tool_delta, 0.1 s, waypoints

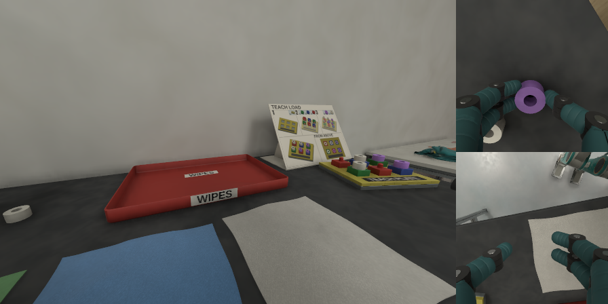R 302 88 146, -1 100 1, -97 -1 -24, 47, tips 0 -33 145, 12 32 146, -12 31 146. L -545 213 267, 0 100 0, -92 0 39, 27, tips 0 22 145, 12 -20 146, -12 -23 146. Base. Head 5 15. Camera 234, 0 26 97, 100 0 0

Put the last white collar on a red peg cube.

R499500500500501501501t500501500i500500500m500499500 L500500500501500501486t500487496i500509497m500511497 B500500500 E498500
